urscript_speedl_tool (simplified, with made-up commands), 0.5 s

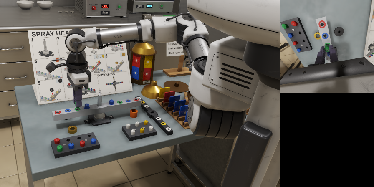R -179 495 852, 0 100 -1, -45 1 89, 15. Base. Camera 590, 4 46 89, 100 -9 0

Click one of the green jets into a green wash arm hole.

speedl(in_tool([0.002, 0.003, 0.016, 0.00, 0.00, 0.00]), a=5)
rq_move(254)
set_base([0.000, 0.000, 0.000])
